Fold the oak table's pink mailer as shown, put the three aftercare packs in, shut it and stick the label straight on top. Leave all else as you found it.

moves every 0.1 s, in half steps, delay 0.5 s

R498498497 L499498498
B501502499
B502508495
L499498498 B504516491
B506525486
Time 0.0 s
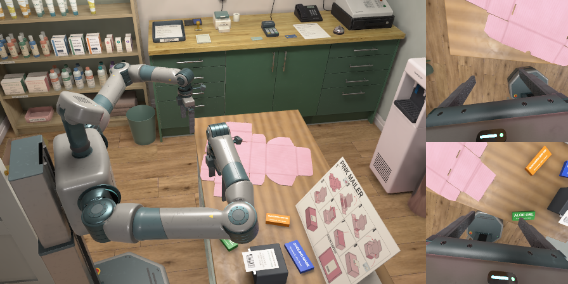C540 R497763496500600500536500407128e511713414 L460775617500600500536500407128e381719646

B509533481
B511541477
B513548473
B515554470
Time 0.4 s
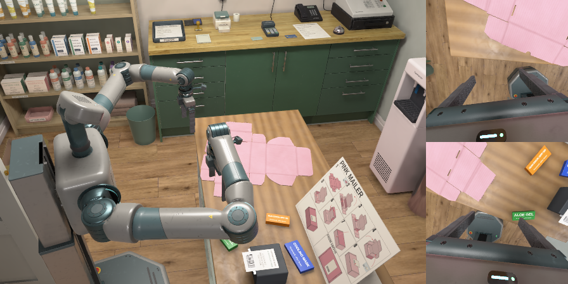C540 R497763496500600500534500406128e510713415 L462775618500600500534500406128e383719649

R498498501 B517559466
B518563464
B519566461
B520569460
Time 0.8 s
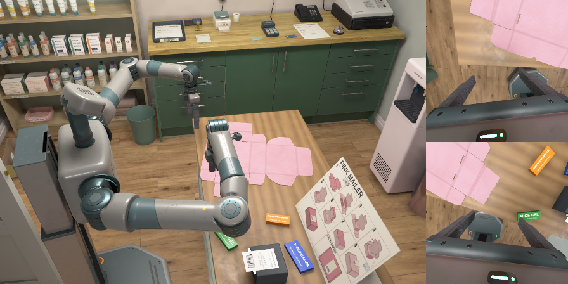C540 R496763505500600500528500404128e504713423 L469775629500600500529500404128e392719664

B521571459
B521572459
B521571459
B520570460
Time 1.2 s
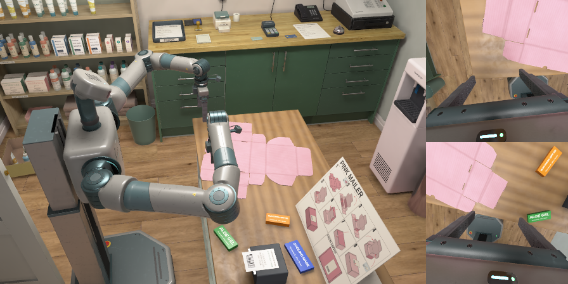C540 R497763519500600500518500402128e496713436 L482775644500600500518500402128e409719687

B519567461
B518564463
B517560466
B516555469
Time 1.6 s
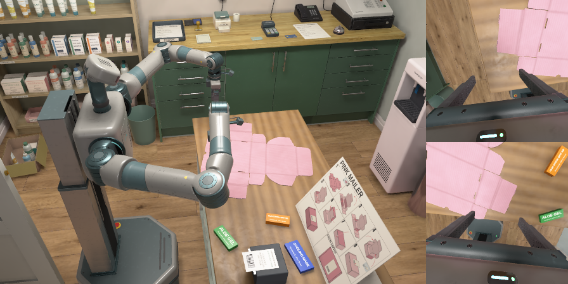C540 R499763534500600500507500400128e489713452 L499775661500600500507500400128e432719711

B514548472
B512542476
B509534480
B507527485
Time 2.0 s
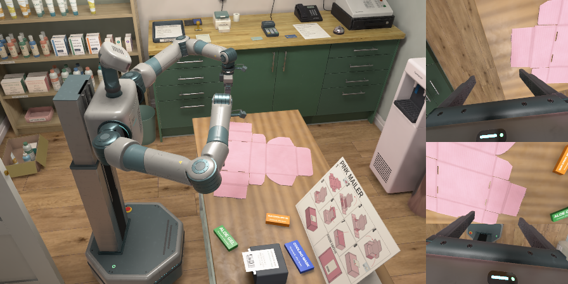C540 R502763548500600500496500400128e483713467 L516775673500600500496500400128e455719731

B505518490
B502510494
hold
hold
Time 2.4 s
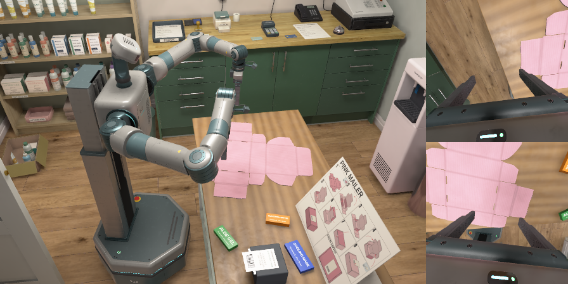C540 R506763556500600500489500401128e481713477 L529776681500600500489500401128e471719742

hold
hold
hold
hold
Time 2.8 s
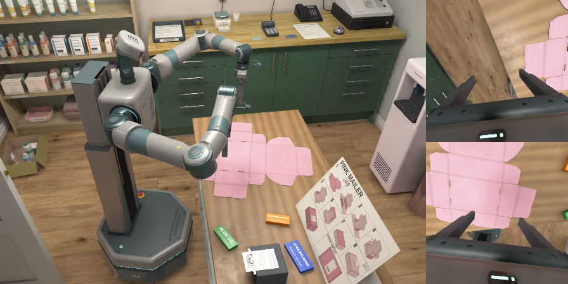C540 R507763559500600500487500401128e480713480 L532776683500600500487500401128e476719745

hold
hold
hold
L498498497
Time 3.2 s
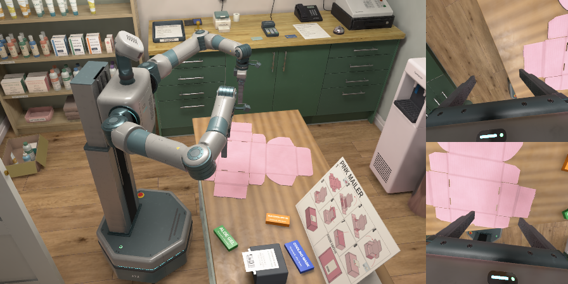C540 R507763558500600500487500401128e480713480 L532775682500600500487500401128e476719745

L496500491498500501500
L494500483494498502500
L490502473491498504500
L485502462484496505500
L483502452481496508500
L479502439477494508500
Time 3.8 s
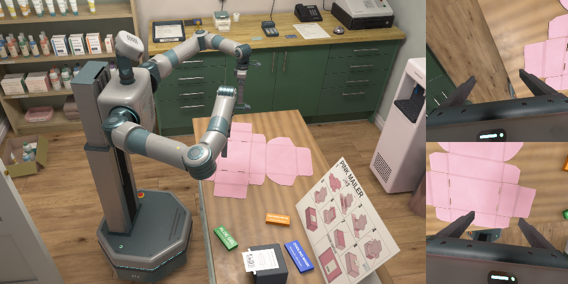C540 R507763558500600500487500401128e480713480 L532775682500600500487500401128e476719745

L476500430473492510500e505506497
L472498420470490512500e505506497
L468492414465488516500e505508497
L465486403463486520500e508512495
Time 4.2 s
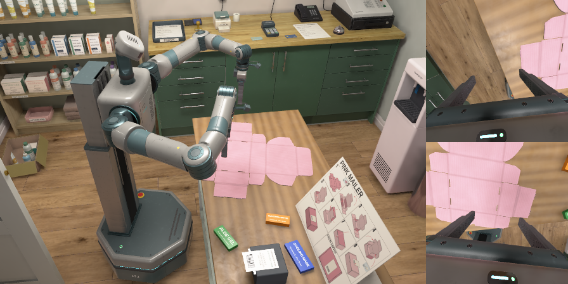C540 R507763558500600500487500401128e480713480 L530776677497600493489492401128e476720745

L464480397459482522500e507512496
L462472391457480526500e507512496
L462462386455476530500e507514496
L461450382451474534500e507518496
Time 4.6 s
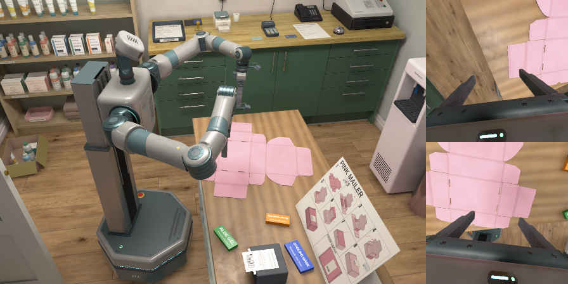C540 R507763558500600500487500401128e480713480 L526776665491597477495476403128e477721745

L464438383449472538500e507522496
L469426384447468544500e507526496
L476414387448464548500e508526495
L487406392447462554500e507524496
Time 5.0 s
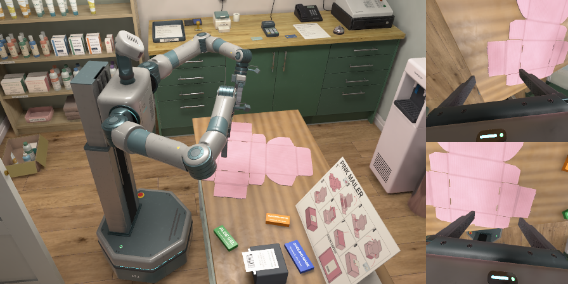C540 R507763558500600500487500401128e480713480 L522774651484589457507457410128e478723744

L498396398447460558500e509526492
L512390409447458566500e509526492
L527386420449456572500e507530493
L544390433450454578500e507530493
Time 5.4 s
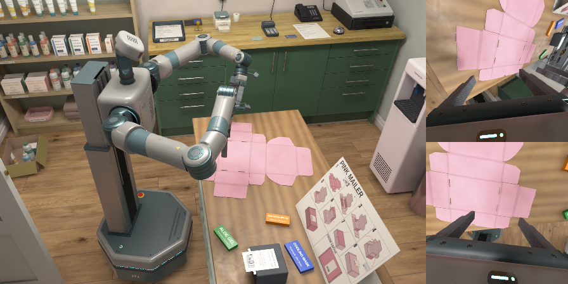C540 R507763558500600500487500401128e480713480 L516764632476569431532439428128e479726743

L560396446452452584500e506530494
L579404460454452587500e506530494
L593420475456452593500e506536491
L607438488459452598500e506534491
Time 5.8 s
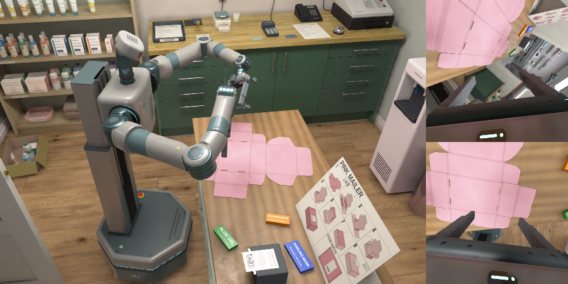C540 R507763558500600500487500401128e480713480 L517745614477533408570440461128e480729743

L616464498460454603500e505538492
L620488508464454605500e505534492
L620516515467456607500e507534488
L615542518471458610500e507534488
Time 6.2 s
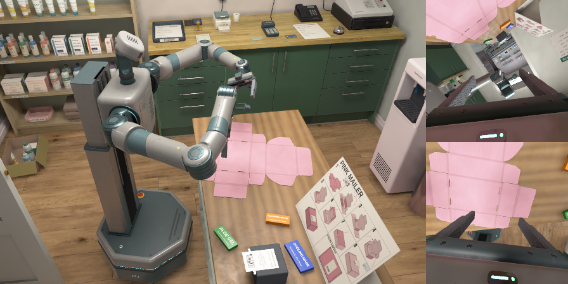C540 R507763558500600500487500401128e480713480 L529730607495501400597476495128e480734742

L603566519474460610500
L590586517478464612500
L573604512479466614500e514528481
L557616506483468616500e519520478
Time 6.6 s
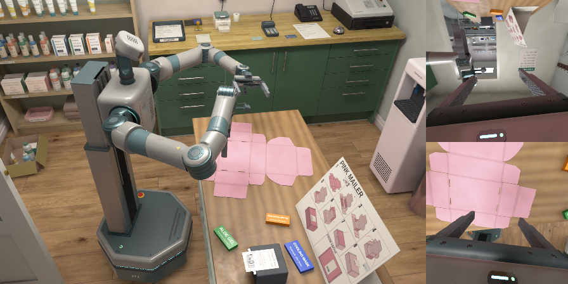C540 R507763558500600500487500401128e480713480 L548726607525486404592535519128e481738741

L536630496484470622500e526516471
L517636489486470629500e533502466
L500634486487466633500e540486462
L487620487489462629500e545470456
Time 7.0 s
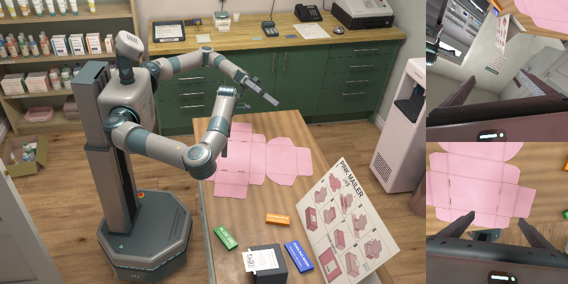C540 R507763558500600500487500401128e480713480 L562736610548495412555580525128e482742739

L481602493492460620500e545458456
L478582500496456608500e542454458
L478568507500452595500e539452460
L478556514504450586500e538446459
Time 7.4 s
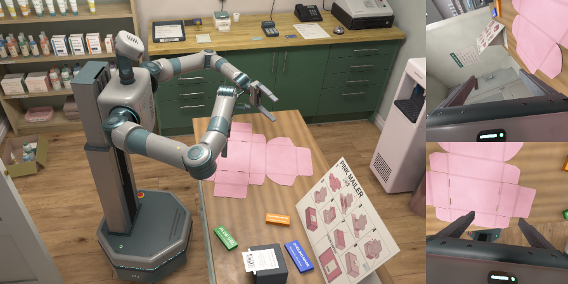C540 R507763558500600500487500401128e480713480 L569757610556524420487597520128e487744734

L480546520506448579500e534442461
L479536526508444574500e531442463
Re501500502 L478528531510442567500e526444464
L477520534512442562500e523448466
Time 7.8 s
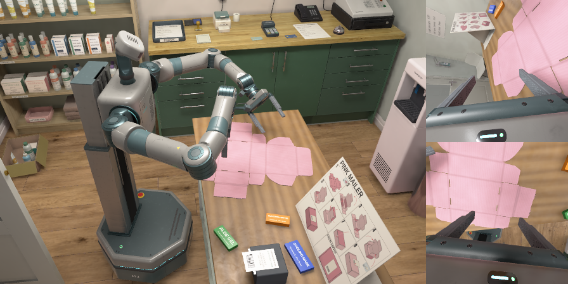C540 R507763558500600500487500401128e480713480 L567774609546555430426567505128e493737728

L477514539513442556500e522446464
L476510540514442551500e519444466
L475504542516442547500e515444469
L475498542517442541500e516448466
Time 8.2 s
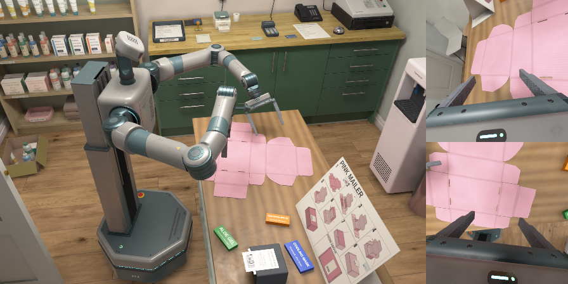C540 R507763558500600500487500401128e480713480 L563783613534577446406525476128e498728723

L476494544518444538500e513448468
L475490542517444534500e511450469
L477486541517448530500e509456473
L477482541517450527500e507460474
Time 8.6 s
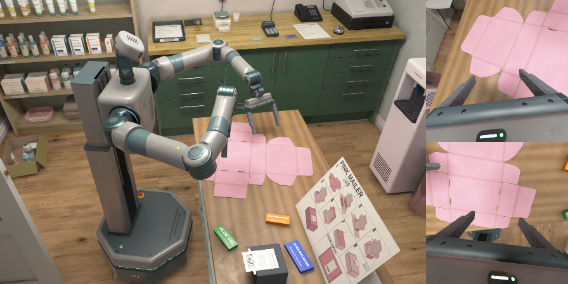C540 R507763558500600500487500401128e480713480 L560785619524589461415500447128e500719719

L477480539518454524500e507462474
L478480536518456520500e505464475
L480480535516458518500e505468478
L482480531514462515500e503468479
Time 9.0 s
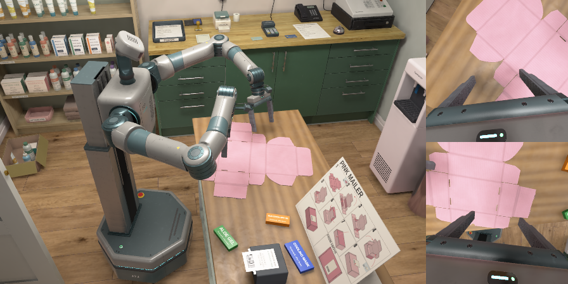C540 R507763558500600500487500401128e480713480 L557784625516595474434491426128e501711715

L483480528513466513500
L485480524514470510500
L485482521511474510500
L488484518509478506500
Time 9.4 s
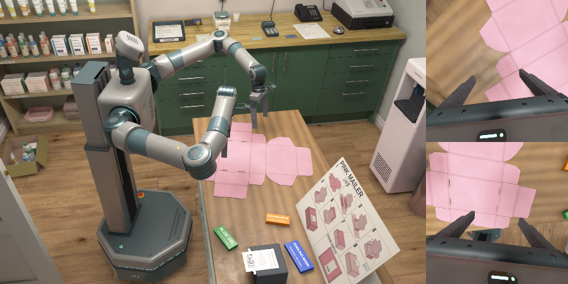C540 R507763558500600500487500401128e480713480 L553781631508599486457491410128e502704712

L490486514508484505500
L490490511507488503500
L493492507504492502500
hold
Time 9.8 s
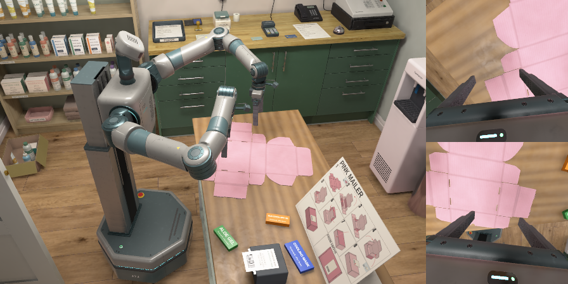C540 R507763558500600500487500401128e480713480 L551779636503600495476496403128e502700710

hold
hold
hold
hold
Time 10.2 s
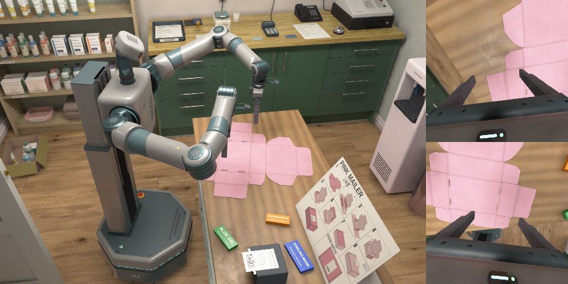C540 R507763558500600500487500401128e480713480 L549777639500600500486500401128e501698709

L497496499
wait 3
R502502496500500500460 L499502496500500500460e506496487
R529518474500500500460e488494486 L510528475501498502460
R559536447500500500460e482502476 L521560455503498501460
R585552425500500500460 L522594452503498501460
R595558414502500499460 L518608465502500499460
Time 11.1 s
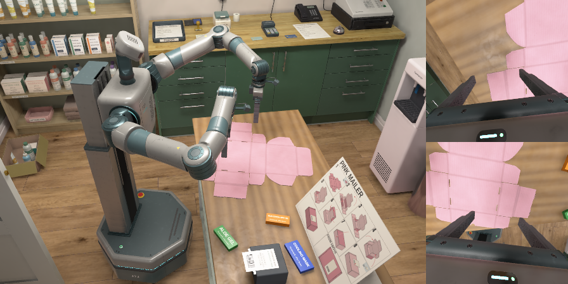C540 R507763558500600500487500401128e480713480 L549776639500600500486500401128e501698709

R595562414501500497460 L508584483499500498460
R596560416499500498467 L501546494499500498460
R592562418 L497514499499500498460
R587570421 L496502501499500498473
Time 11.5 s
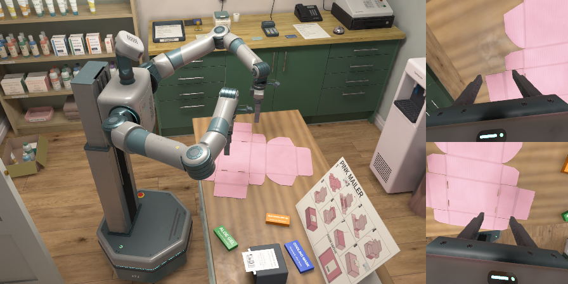C540 R512766554499600500487500401059e478713477 L551781635499600500487500401088e505701703

R569590438
R546606458 L498498501
R523584480
R507548493
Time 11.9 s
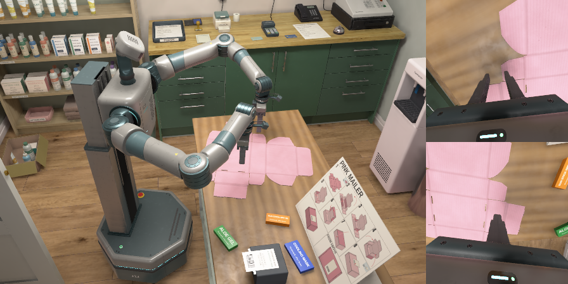C540 R530777539499600500487500401000e476720474 L553794632500600501487501401006e507707700

hold
hold
hold
hold
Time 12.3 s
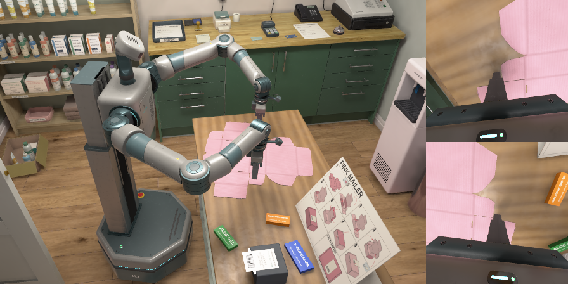C540 R539793530499600500487500401000e476728474 L553795631500600500487500401000e507707701

hold
hold
R496496501
hold
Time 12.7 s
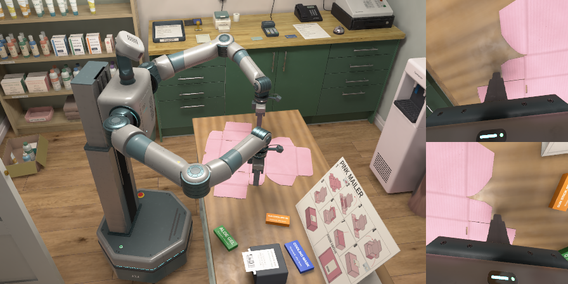C540 R540795530500600500487500401000e476729474 L553795632500600500487500401000e507707701

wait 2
R499516503501502497500 L500516500500502500500
R501532502 L503532501
R501542502 L501542502
R500536500 L501536502
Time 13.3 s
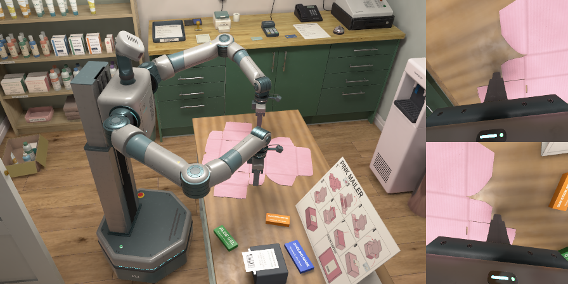C540 R539795530500600500487500401000e476729473 L553795632500600500487500401000e507707701

hold
hold
R498508501
hold
hold
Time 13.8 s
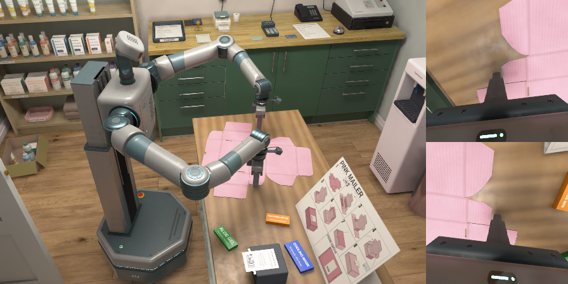C540 R540800530500600500486500401000e476732473 L554799632500600500486500401000e508710700

R499506513e509496511 L495506489
R500502522e512498514 L494502480
R501502523e512498514 L495502477
R500498519 L495498482
R499482513 L497482488e502490489
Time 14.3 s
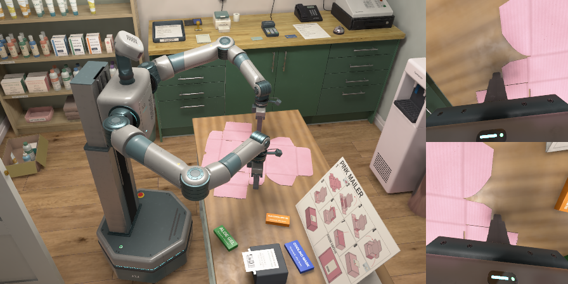C540 R540800530501600500486500401000e476733473 L554800632500600500486500401000e508710700

R500462514 L496462486e499478491
R500442522 L496444479e498468487
R500438526 L492438477
R498456511 L495454492
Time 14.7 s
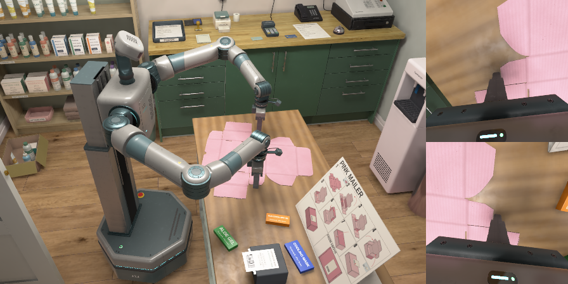C540 R540800532500600499486499401000e477732475 L553800630500600501487501401000e509710699

R495484492 L498484511
R494528480 L500528519
R495558482504500499500 L500558519496500501500
R498558497509500499500 L497558502491500501500
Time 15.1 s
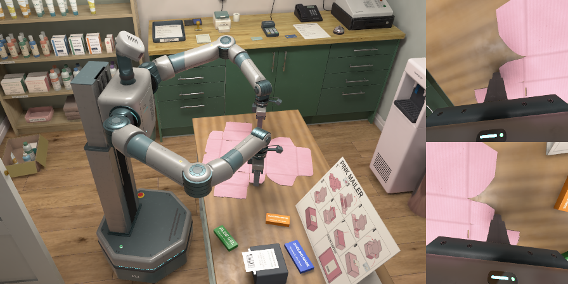C540 R540795533500600499486499401000e478728476 L553795629500600502487502401000e508705697

R499534510518500498500 L496536491482500502500
R500504514528500496500 L496504486472500504500
R499484513539500494500 L495484489461500506500
R499472517546500494500 L495470484454500506500e475534564
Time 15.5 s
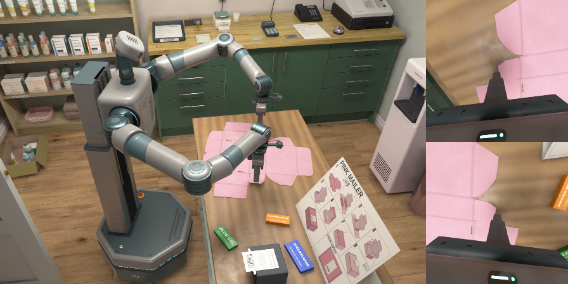C540 R540795532501600500486500401000e477729474 L553795630500600500486500401000e508707699

R501462523548500493500 L494464480451500506500e472532564
R502460532545500492500 L493460471456500505500
R505460540539500494500 L492460462460500505500
R505464552533500495500 L490464449469502504500
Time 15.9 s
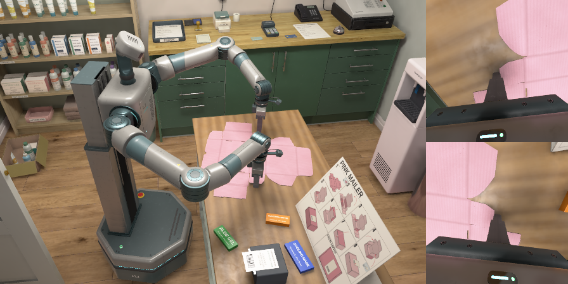C540 R540800533502599510486510401000e473734470 L553800629498600491487491401000e506713706

R507472562524500496500 L490470437476502504500
R508478571511500498500 L489478428488500500500
R508488581500500500500 L486488421500500500500
R509500587484500501500 L485502414515500497500e541478413
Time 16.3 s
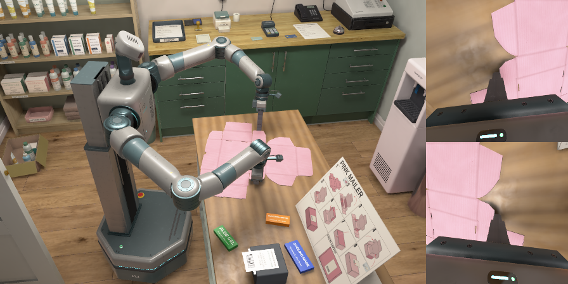C540 R540794535505594534487535407000e466738464 L553794627495594466487466407000e502717715

R510516584473500503500 L486516416527500497500e546468391
R510534577463500505500 L487534422537500495500e547464371
R508546564457500507500 L489546436543500493500e542464363
R503544546454500506500 L492544455548500493500
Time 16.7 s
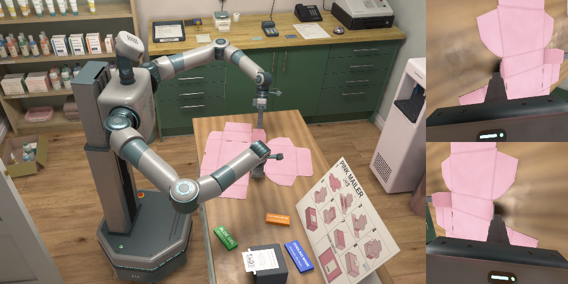C540 R542790545507589545488546412000e469739467 L552790617494589455488455412000e504718712

R500534526453500505500 L494534476545500492500
R499520510466500503500 L496520491534500494500
hold
hold
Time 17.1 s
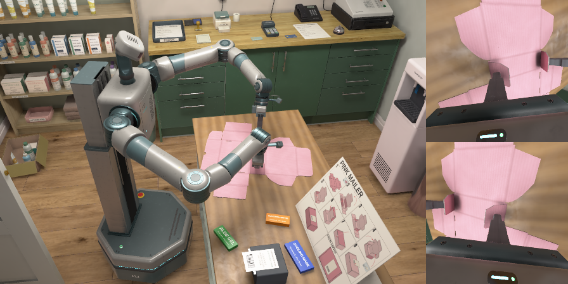C540 R544793558504595532487532406000e481736480 L550793604495595469487469406000e511713694

R498502501 L498502501
R498482497504500499500e497488492 L498482504494500502500
R496458491507500500500 L499458513491500501500e493486529
R494428473e487466473 L501428528
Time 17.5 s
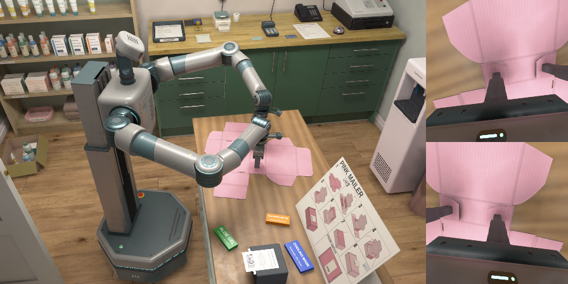C540 R544798563502600509486509401000e488732492 L549798599499600492486492401000e514708678

R490408459500500500500e484456472 L503406546500500500500e493466526
R487404451496500501500 L501402549504500499500e484452527
R484410450491500501500 L498410552509500499500e482454524
R455434453491500501500 L469434559509500499500e476452540
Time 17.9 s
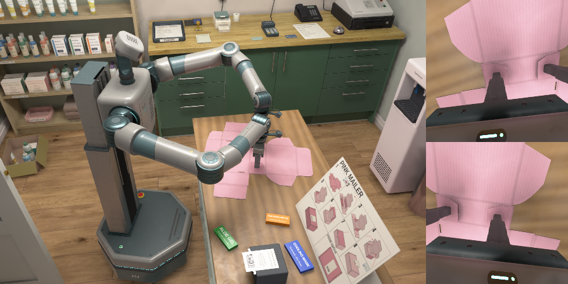C540 R544797562501600509486509401000e488730491 L549797600499600492486492401000e513708679

R416464452 L432466571e472466564
R386490450494500502500 L403490582507500500500e466478584
R372498447 L391500586e462484592
R368502448494500502500 L388502585504500499500e458486589
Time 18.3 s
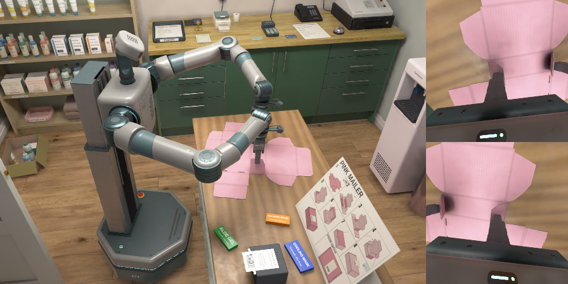C540 R543784556502600508486508401000e485722487 L550784606499600492486492401000e511700686

R368504448 L388506585504500499500
R367508450495500503500 L387508583506500501500
R368516455497500502500 L388516580
R374536468497500502500 L388534566
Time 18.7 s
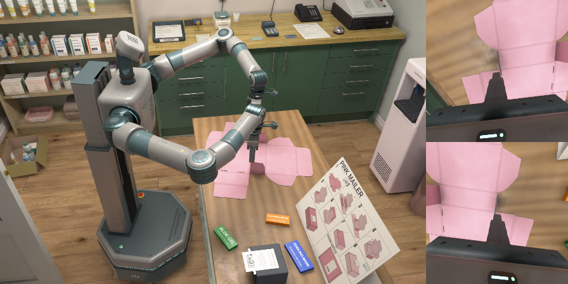C540 R528778547502600504486504401000e478719476 L538778619500600497486497401000e505694698

R381558482e451526458 L390556551e477520549
R392578499 L397578532e495532525
R403586509 L408586520
R433566510 L434566509501500502500
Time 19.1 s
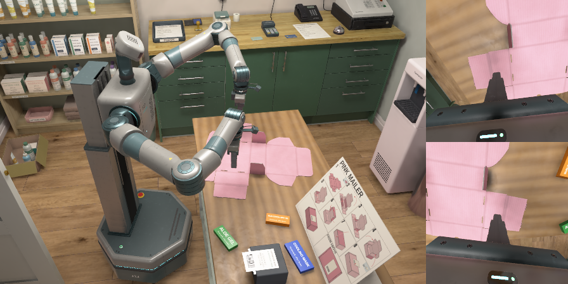C540 R510779540502600502486502401000e466720464 L522779630501600499486499401000e497693713

L462536504
R485512503 L484512501
hold
hold
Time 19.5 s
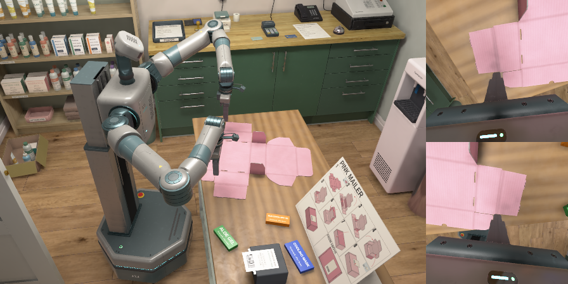C540 R491788537502600500486501401000e459725457 L505788638500600499486500401000e495697719

hold
R498516497498500501500 L496516498
R496532493499498503500 L492532495502500499500
R494538494 L492538495
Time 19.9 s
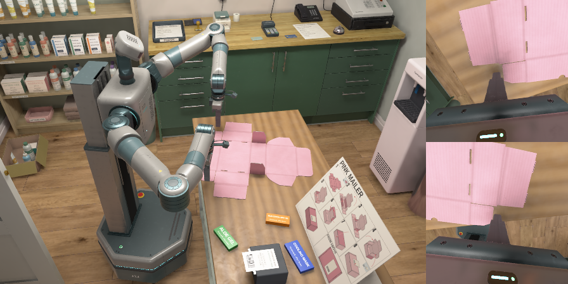C540 R485795538501600501486501401000e459728457 L499795639500600500486500401000e496699719

R496532498 L494530494
R497518509 L494516487
R500506519 L492506481
R500504522 L494502480
